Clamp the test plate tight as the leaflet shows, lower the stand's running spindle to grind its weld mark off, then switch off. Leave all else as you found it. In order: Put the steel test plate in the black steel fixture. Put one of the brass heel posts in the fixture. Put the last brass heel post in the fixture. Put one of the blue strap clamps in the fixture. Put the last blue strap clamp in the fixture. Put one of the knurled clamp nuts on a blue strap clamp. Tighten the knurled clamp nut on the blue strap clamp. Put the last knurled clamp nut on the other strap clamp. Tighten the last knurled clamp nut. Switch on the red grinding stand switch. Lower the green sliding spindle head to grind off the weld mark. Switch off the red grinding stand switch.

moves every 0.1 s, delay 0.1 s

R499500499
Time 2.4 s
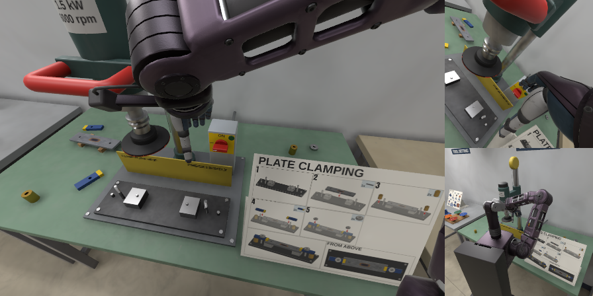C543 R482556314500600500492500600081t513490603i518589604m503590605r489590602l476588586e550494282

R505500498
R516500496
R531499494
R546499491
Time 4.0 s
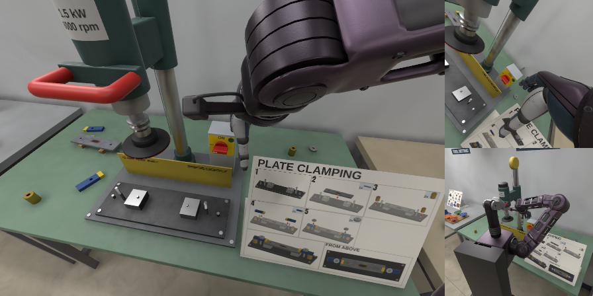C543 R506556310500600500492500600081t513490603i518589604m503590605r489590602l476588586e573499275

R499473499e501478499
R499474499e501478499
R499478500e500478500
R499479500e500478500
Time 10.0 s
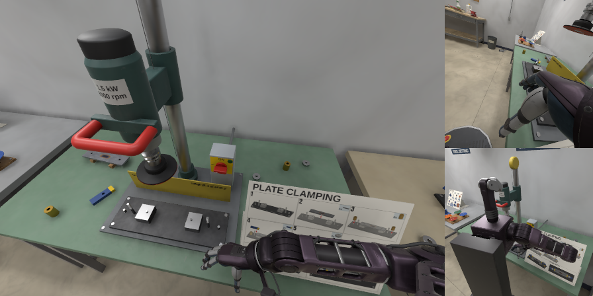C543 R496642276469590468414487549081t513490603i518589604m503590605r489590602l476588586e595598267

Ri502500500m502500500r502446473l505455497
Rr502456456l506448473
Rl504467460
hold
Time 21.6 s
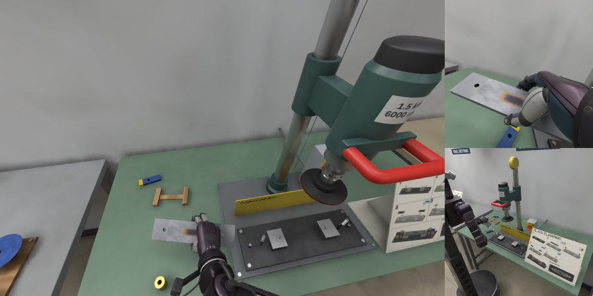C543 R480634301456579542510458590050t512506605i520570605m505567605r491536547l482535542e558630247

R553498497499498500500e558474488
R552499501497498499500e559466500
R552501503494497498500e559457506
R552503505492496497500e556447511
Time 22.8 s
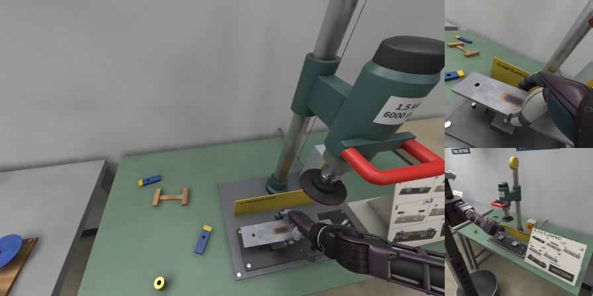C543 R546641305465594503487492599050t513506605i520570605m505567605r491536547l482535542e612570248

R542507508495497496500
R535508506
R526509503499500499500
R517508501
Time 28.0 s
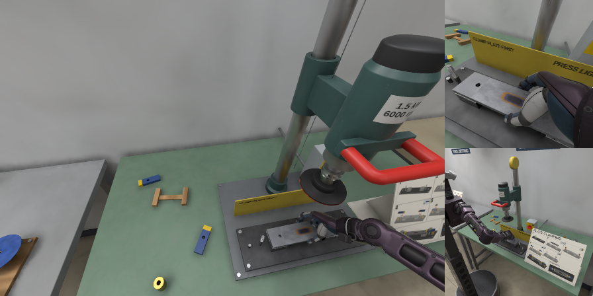C543 R566655310451586485481507598050t513507605i519571605m505568605r491536547l482535542e608584238

R498492499
R498489499
R498490499
R499494500
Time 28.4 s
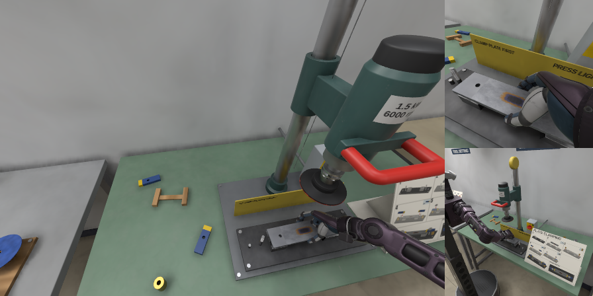C543 R566653309452586485481507598050t512507605i519571605m505568605r491536547l482535542e609582238

hold
hold
hold
R499497500500500501500
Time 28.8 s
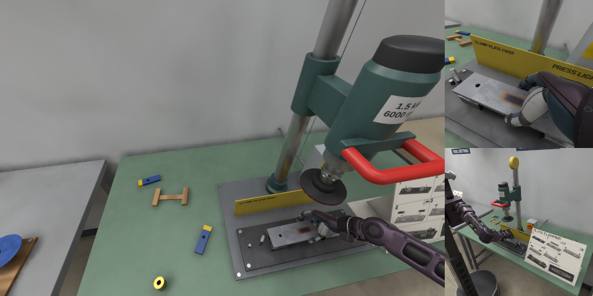C543 R566653309452586485481507598050t512507605i519571605m505568605r491536547l482535542e610581238

R500498500499501501500
R500499500498502502500
R500499500
R500499500
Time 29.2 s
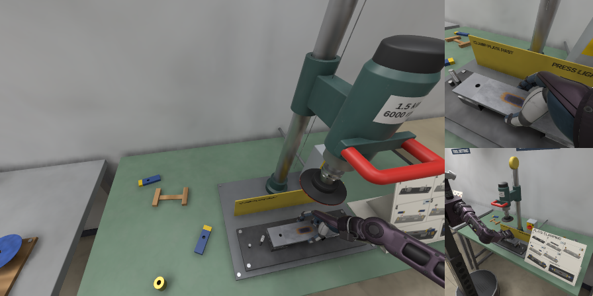C543 R566653310449585484483508598050t512507605i519571605m505568605r491536547l482535542e609582238

R499500500
R499502500
R499502500
R499502500
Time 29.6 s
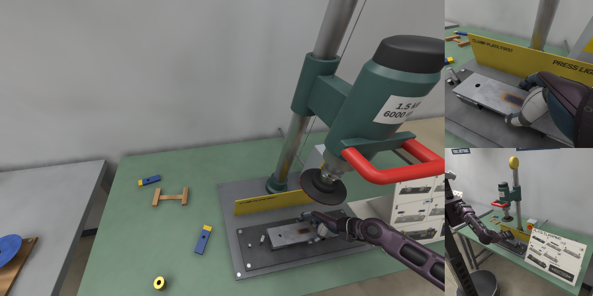C543 R566655310449585484483508598050t512507605i519571605m505568605r491536547l482535542e609584238

R499502500
R499502499
R499500499t505533493i499482498m500488497
hold
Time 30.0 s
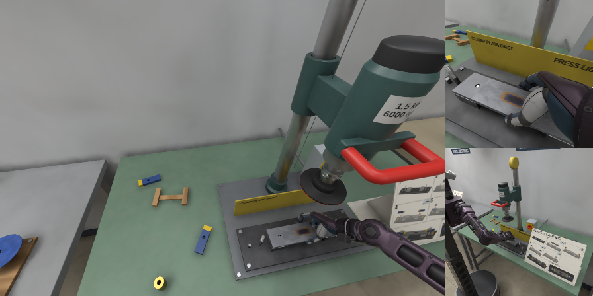C543 R566656310449585484483508598050t512507605i519571605m505568605r491536547l481535542e608586238

hold
R500497500500500500500
hold
hold
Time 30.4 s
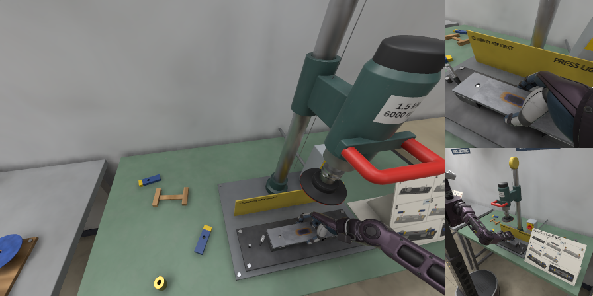C543 R567656310450585484482508598050t512507605i519572605m505568605r491536547l482535542e608586238

hold
R499497500
hold
hold
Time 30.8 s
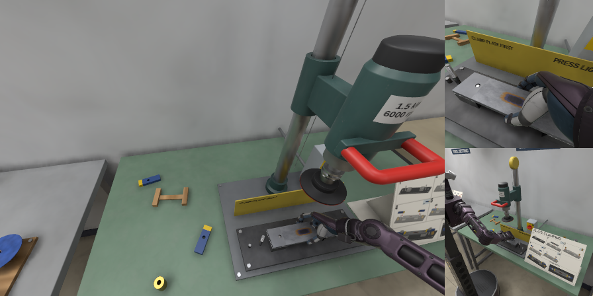C543 R567656310450585484483508598050t512507605i519572605m505568605r491536547l482535542e608586237

hold
hold
R499499500t502517498i499490499m500494498
Rt501500500i500499500m500499500
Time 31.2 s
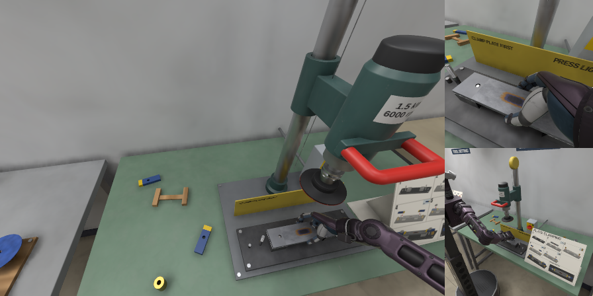C543 R567656310450585484483508598050t512507605i519572605m505568605r491536547l482535542e608586237

R499499499t500498500i500502500m500502500
Rt500496500i500504500m500504500
Rt500492499i500509500m500509499r500500502l500500501
Rt500494500m501509500r500500504l501498503
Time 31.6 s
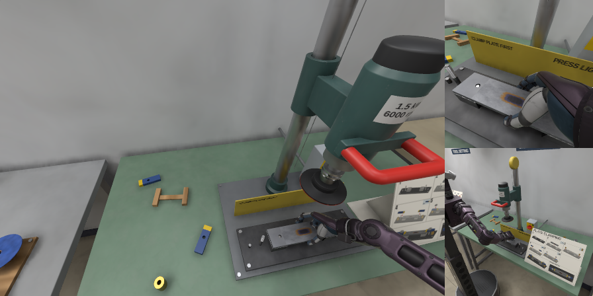C543 R567656310450585484483508598057t512503605i519575605m504572605r491536547l481535542e608586238

Rt500498500i500502500m501506500r500499504l500499503
Rt500502500i501497500m501501500r501497504l501498505
R498495500t501498500i501501500m500503500r501498505l500499503
R496486500r500499506l500500502
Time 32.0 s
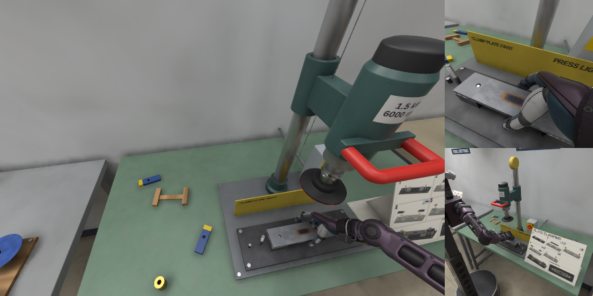C543 R567656310450585484483508598066t512500604i520579605m505578605r492534552l482533547e608586238

R487474497502497500500t500497500r500500503l500500501
R474464492506492501500l501500502
R462464488510486502500t500511500i500489500m500489500
R455471485513482503500t500509501i499496501m500496500r500500499
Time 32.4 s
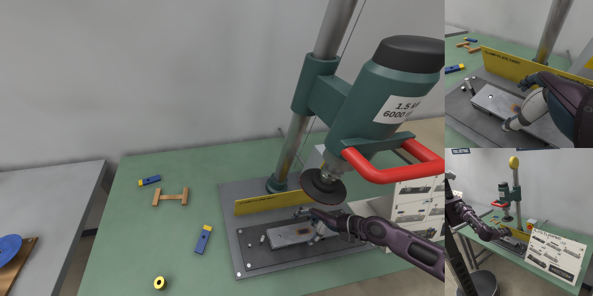C543 R560644308450586486475502597072t512497604i520581605m505581605r492533556l482533549e611577238

R453479483516479504500t500504500i500497500m500497500
R453486483516478505500t500504500i500497500m500496500
R452491482517478505500i500498500
R451495481517479504500i500497500
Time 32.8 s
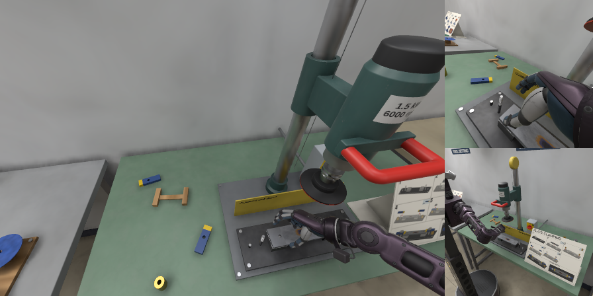C543 R541637301450586490448480583056t513505605i520574606m505574606r492533555l483533550e610580235

R451499481517479503500i500497500
R450503480517478503500i500498500
R450506479516478501500t500502500i500501500m500498500
R449508478516479500500t501513499i499496500m500493499r500501498l500500499
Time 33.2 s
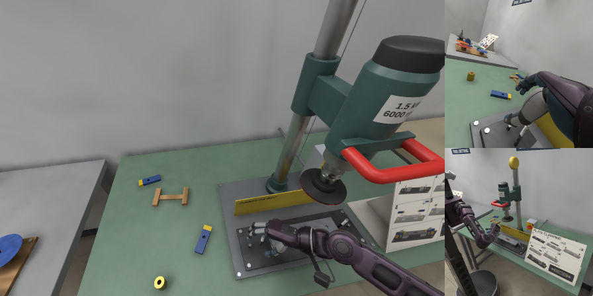C543 R521637293449586495428459556051t513508605i520572606m505571606r492533555l483533550e604595234

R447509478517479498500t500500499i500499500m500500499r500501500l500499500
R445509478517479496500t500497500m500502500
R444509479516479493500r500500501l500500501
R441509481516479492500
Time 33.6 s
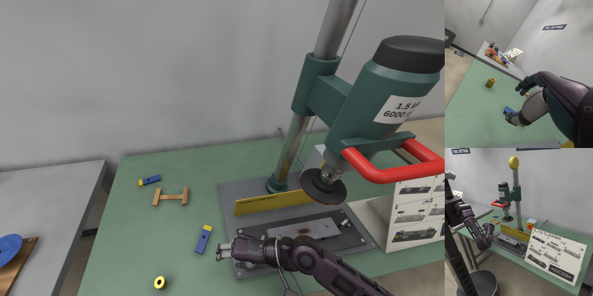C543 R499640284453588502414454521048t513510604i520570606m505570605r492534555l482532550e593610237

R439507484515480491500
R438505487515480489500e439534526
R439504491514481489500e435527529
R438503495513482490500e433518532
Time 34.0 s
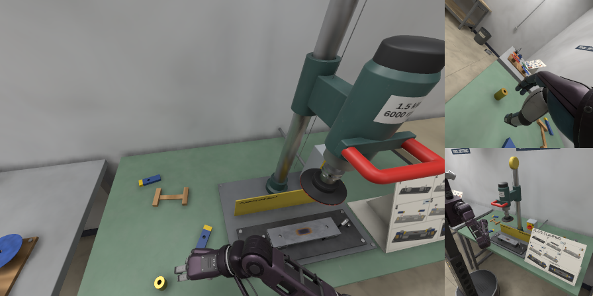C543 R475643277464593510407466485050t513508605i520571606m505570605r492534555l482533550e571625247

R444506497510486492500
R456510498505493496500
R471513498e478500512
R484514498500500500500e493498510
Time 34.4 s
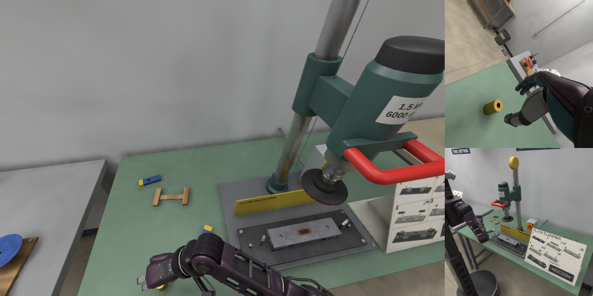C543 R454647276471595515409478466050t513508605i520571606m505570605r492534555l482533550e548630257

R494512500
R498507500
R499503500
hold
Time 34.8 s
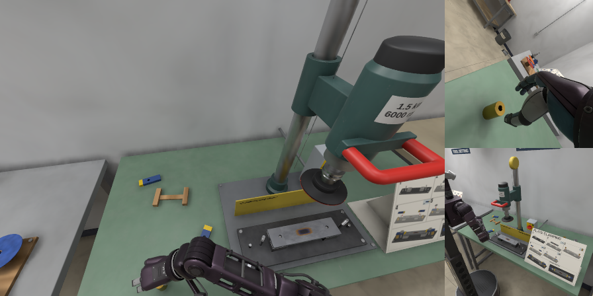C543 R451651276471595515408477467050t513508605i520571606m505570605r492534555l482533550e545630259

hold
hold
hold
hold
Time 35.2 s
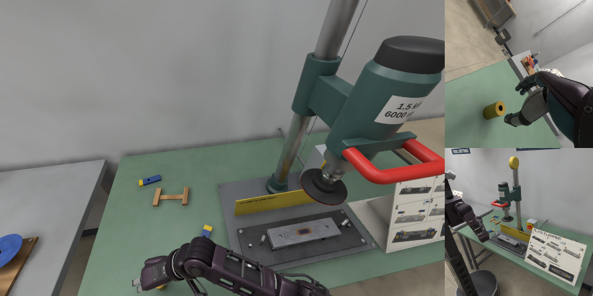C543 R451651276471594515408477467050t513508605i520571606m505570605r492534555l482533550e545630259

R500501501
R501501501
hold
hold
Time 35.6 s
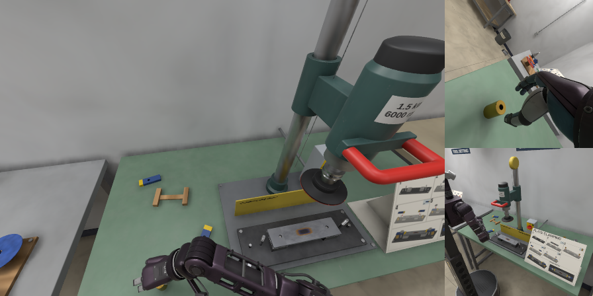C543 R452651277471595515408477467050t513508605i520571606m505570605r492534555l482533550e546630259

hold
R501511499t500503500m500499500
R502521499t500509499i500498499m500496499r500500499l500500499
R502524499t500503500i500500499m500499500r499500500
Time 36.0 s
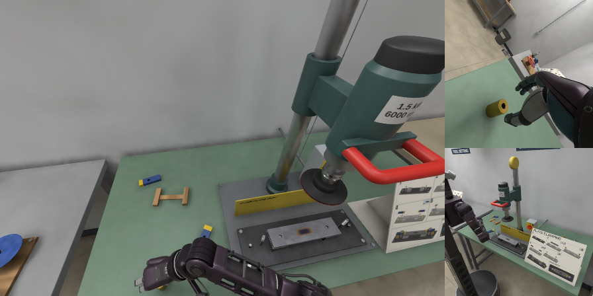C543 R452654277471595515408477467049t513509605i520571606m505570605r492534555l482533550e546630259

R501522499t500508499i500496499m500495499r500500499l500500499
R500517499t500501500i500495500m500496500r500500501l500500501
R499511500l500500501
R499505500t500502500i500499500m500499500
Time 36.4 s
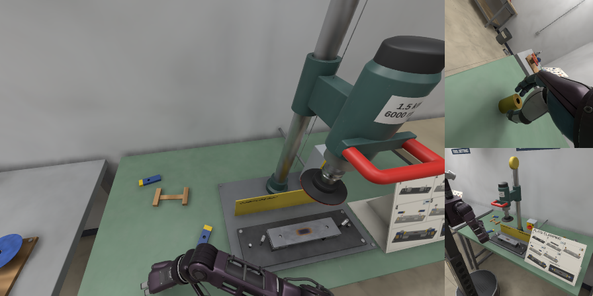C543 R453662276471594515408477467037t513516604i520566605m505565605r492534555l482533550e548630257

Rt500510499i500496500m500497500r500500498l500500498
Rt500502500i500499500m500499500r500500499l500500499
Rt500505499i500495500m500496500r500500498l500500499
Rt500497501i500496501m500496501r500500501l500500501
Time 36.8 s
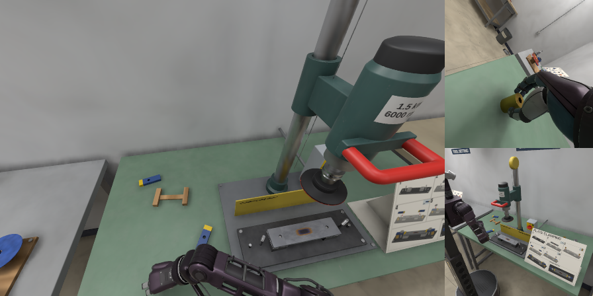C543 R453663276471594515408477467030t513520604i520563605m505563605r492534554l482533549e548630257

Ri500496500
Ri500495500m500501500
Ri500494500
hold
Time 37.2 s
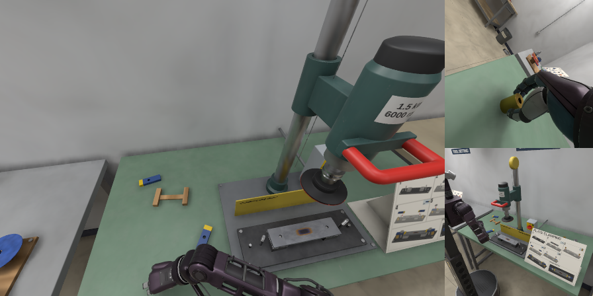C543 R453663276471594515408477467029t513518605i520558605m505561605r492534555l482533550e548630257

Rt500507499i500498499m500495499
Rt501514497i499496498m500492498r500500498l501500498
Rt501511498i499497499m500494499
Rt501508498i499497499r500500497
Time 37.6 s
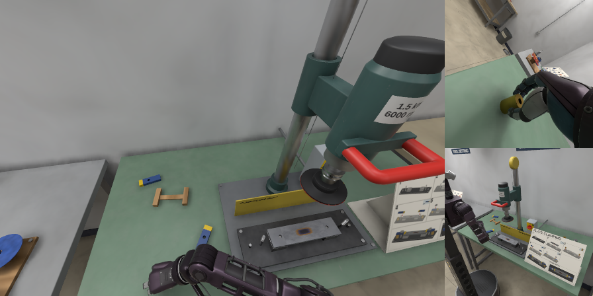C543 R453663276471595515408477467025t513520604i520556605m505559605r492534554l482533549e548630257

R499500500t501509498i499495499m500495499l501500498
Rt501511497i499494498m500494498r500500498
Rr500500498l500500498
Rt501512497i499493498m500493498r500500498l500500498
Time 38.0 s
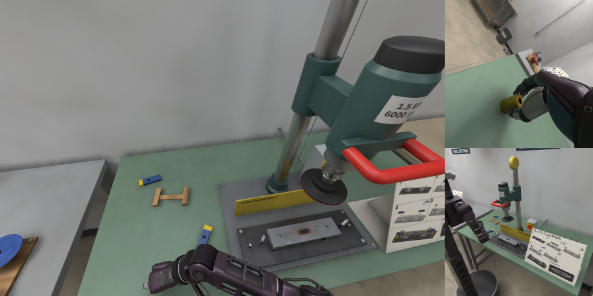C543 R453663276471595515408477467024t513521604i520556605m505559605r492534552l483533547e548630257

R500496500r500500498
R501491500
R507482502r500500498l500501498
R516475504
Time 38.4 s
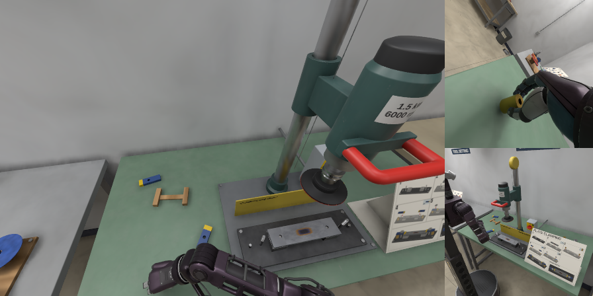C543 R453661276471595515408477467024t513520604i519556605m505558605r492534550l482533545e548630257

R534475507500504500500t500514497i500494499r500501498
R550481509500509500500t500515496i500493498m500493498l500501499
R559489510500513499500t500517495i499492498m500492497e552488480
R561495511500517499500t500518495r499501499
